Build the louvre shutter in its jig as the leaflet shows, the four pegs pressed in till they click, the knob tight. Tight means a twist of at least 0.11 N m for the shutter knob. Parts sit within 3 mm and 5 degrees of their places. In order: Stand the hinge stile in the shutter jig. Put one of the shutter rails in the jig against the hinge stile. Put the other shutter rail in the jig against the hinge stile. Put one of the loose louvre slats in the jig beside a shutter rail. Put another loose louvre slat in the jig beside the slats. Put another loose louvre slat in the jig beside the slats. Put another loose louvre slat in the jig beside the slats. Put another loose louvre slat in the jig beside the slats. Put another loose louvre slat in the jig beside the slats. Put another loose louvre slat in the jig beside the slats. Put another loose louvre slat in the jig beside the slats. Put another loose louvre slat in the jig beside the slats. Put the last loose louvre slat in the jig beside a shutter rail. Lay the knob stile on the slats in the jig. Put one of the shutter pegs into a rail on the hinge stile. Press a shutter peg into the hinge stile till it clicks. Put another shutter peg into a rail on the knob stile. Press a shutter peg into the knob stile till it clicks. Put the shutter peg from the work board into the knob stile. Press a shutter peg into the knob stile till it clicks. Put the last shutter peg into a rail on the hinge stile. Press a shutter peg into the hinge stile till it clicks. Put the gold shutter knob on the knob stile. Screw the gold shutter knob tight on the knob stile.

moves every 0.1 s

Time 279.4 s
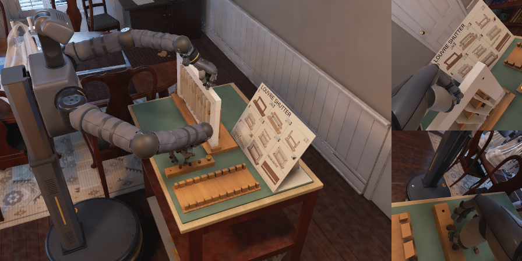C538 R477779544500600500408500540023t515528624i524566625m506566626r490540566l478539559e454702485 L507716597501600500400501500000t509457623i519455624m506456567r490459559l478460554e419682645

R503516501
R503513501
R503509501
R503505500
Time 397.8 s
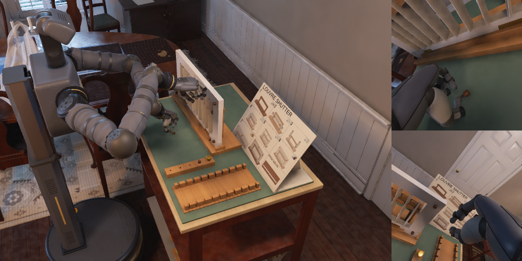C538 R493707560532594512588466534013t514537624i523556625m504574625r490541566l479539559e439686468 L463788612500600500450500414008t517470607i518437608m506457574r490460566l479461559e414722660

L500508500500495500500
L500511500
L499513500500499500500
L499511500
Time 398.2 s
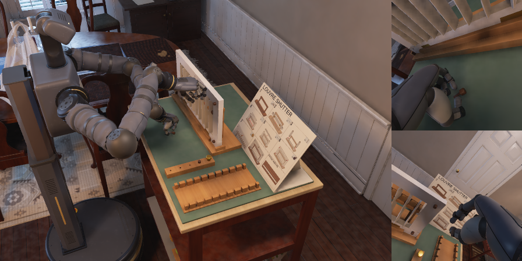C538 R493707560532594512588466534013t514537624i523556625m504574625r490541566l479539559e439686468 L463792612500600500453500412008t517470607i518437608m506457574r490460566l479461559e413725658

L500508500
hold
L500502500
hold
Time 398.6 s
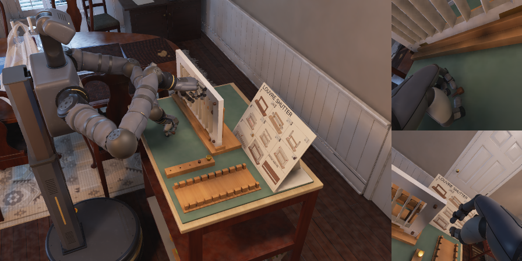C538 R493707560532594512588466534013t514537624i523556625m504574625r490541566l479539559e439686468 L463794612500600500453500412008t517470607i518437608m506457574r490460566l479461559e413726658

hold
Rt501490500i501510500m502493500
Rt501483500i501519500m502501500
Rt501477500i501524500m502511500
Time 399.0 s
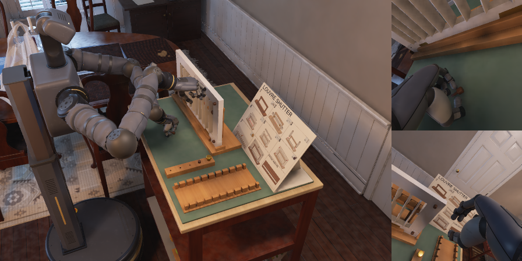C538 R493707560532594512588466534030t515526624i524569625m506572625r490541566l479539559e439686468 L463794612500600500453500412008t517470607i518437608m506457574r490460566l479461559e413726658

Rt500473500i500527500m501519500
Rt500475501i500526501m500523501
Rt500478500i500522500m500522501
Rm500517499
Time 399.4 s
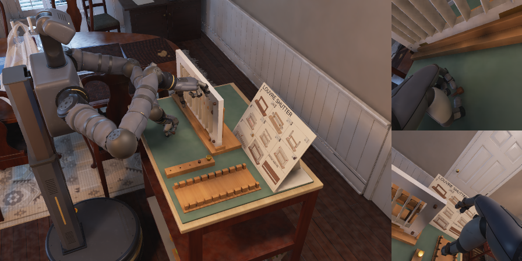C538 R493707560532594512588466534090t515495625i524601626m506600626r490541566l479539559e439686468 L463794612500600500453500412008t517470607i518437608m506457574r490460566l479461559e413726658

Rt500490498m500510499
Ri500503499m500504499
hold
R500498500501500500500t500505501i500495500m500495500 Lt500496500i500504500
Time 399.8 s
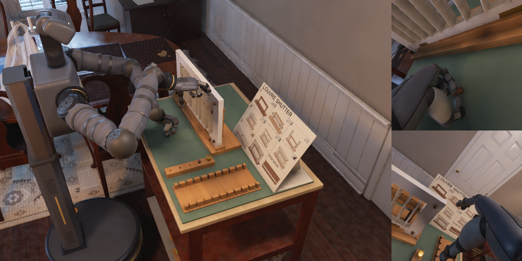C538 R493707560532594512588466534096t515488623i524605625m506606625r490541566l479539559e439686468 L463794612500600500453500412008t517470607i518437608m506457574r490460566l479461559e413726658

R500492501504499501500t500511501i500486501m500488500 L499499501t500495500i500505500
R500484503509497503500t500513501i500486501m500488500 L498499501i500505500
R500477508512494505500t500512500i500488500m500488500 Li500505500
R501473514514492506500t500511500i500489500m500488500 Lt500499500i500505500
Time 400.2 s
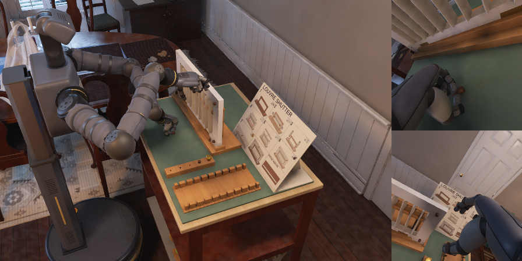C538 R493699563525593527588466535071t515504625i524588626m506591625r490541566l479539559e438687467 L462794612500600500453500412000t517465607i518443608m506457574r490460566l479461559e413726658

R502474521515492506500t500512500i500489500m500488500e502493503 L500497501t500499500i500505500
R503477526515492507500t500513500i500489500m500488500 L500494501t500498500i501505500
R503481528514491507500t500511500i500488500m500488500 L500491501t500497500
R504487529514490507500t500510500i500488500m500488500 L500491500t500501499i500501499e502492501
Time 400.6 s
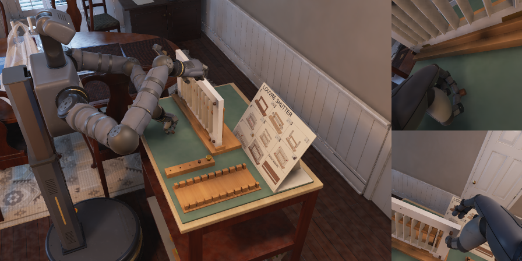C538 R494689575510587548586468539041t515518625i524573626m506576625r490541566l479539559e440684470 L462791612500600500453500412000t517463607i519447609m506457574r490460566l479461559e413725659

R504493528514490506500t500509500i500494500m500488500 L500490499t500498498i500502498m500500499r500500499l500500499
R504499526514490506500t500509500i500494500m500495500 L500488499t501497497i501504497m500500497r500500497l500500497
R503507523515490506500t500503500m500495500 L500485500t501497498l501500497
R502513521515490506500t500504500 L500483500500501500500t501496498m500500497r500500497
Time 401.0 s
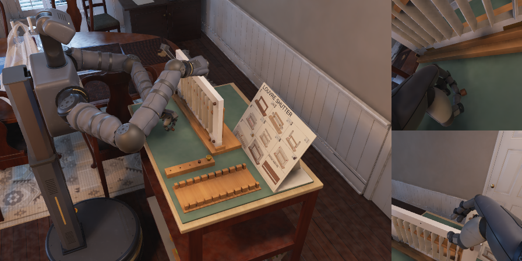C538 R494690587493575566583467545025t515526625i524566626m506567625r490541566l479539559e444685474 L462785612500600500453500412000t518464606i520448608m506457571r490460563l479461557e414722660

R500519518516491505500t500504499i499497499m500496499r500500499 L500480500500506498500m500500497r500500497l501499498
R499526514516492505500t500502500i499500500m500499500r499500500 L501477499501512497500m500500497l500500498
R496534510516494506500 L502476499501516496500m500500497r500500497l500500498
R494538507517495505500i500501500 L504477499501516496500m500500497l500499498e499480513
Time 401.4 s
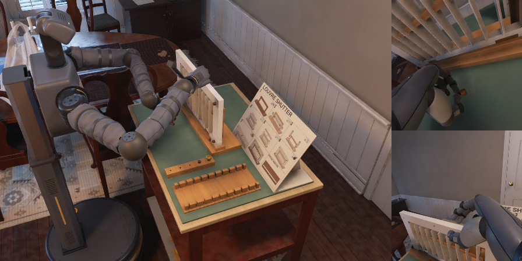C538 R493701593480557580581463546022t515528625i523565626m506565625r490540566l479539559e446694474 L463776612505600501438504422000t518464606i520448608m506456568r490460560l479461554e414716664

R493536504514497504500 L504481500501513497500e499481511
R493531501511499503500 L504485499501510497500m500499498r500499498l500499499
R492528501509499503500 L504487499500509497500
R492528501508499503500 L505487500500508498500
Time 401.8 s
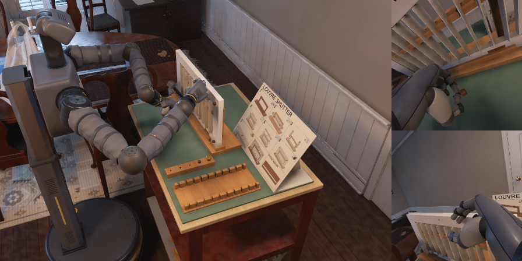C538 R490714594475542588582460542022t515528625i523565625m506565625r490540566l479539559e444708472 L465769612510600501427508433000t518464606i520448608m506456565r490459558l479459553e413710668

R491529501509499503500 L506485500501508498500m500500499r499499499l500499499
R490530500509500503500 L507484499501509497500
R490531499508500503500e484545502 L506484499500510497500
R488533499509500503500e480550506 L507481499500510497500
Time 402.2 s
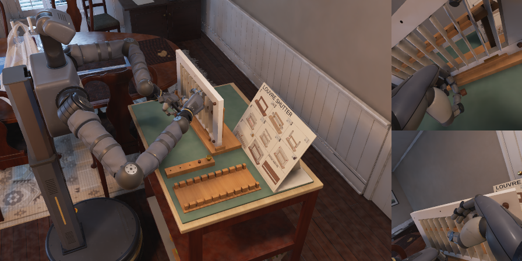C538 R486726594474529592583459537022t515528625i523565625m506565625r490540566l479539559e439726473 L468762611514599500418511443000t518464606i520448608m506456565r490459557l478458552e412706671

R486537500510501503500e472558510 L510478499500511497500
R485538501511501503500 L511477499500512497500
R487532503510501504500 L511475498500514497500
R489525504509500504500e470545521 L511473497500515497500e494483510
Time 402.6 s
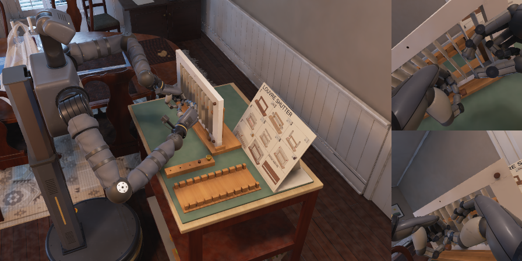C538 R480740595474513596586458529022t515528625i523565625m506565625r490540566l479539559e426750478 L473752610518598498410515460000t518464606i520448608m506456564r490459557l478458552e410700675

R493513504506500502500 L509477497500513498500
L506484498500510499500
R500500500 L503492498500506499500
hold
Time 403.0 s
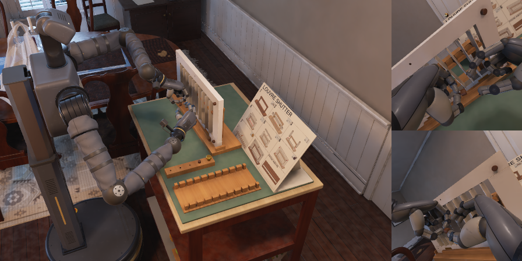C538 R479742595474510596587458528022t515528625i523565625m506565625r490540566l479539559e421757482 L476746609519598496405517472000t518464606i520448608m506456564r490458557l478458552e408695678

hold
hold
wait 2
R499502502503500501500
R498504503506501501500
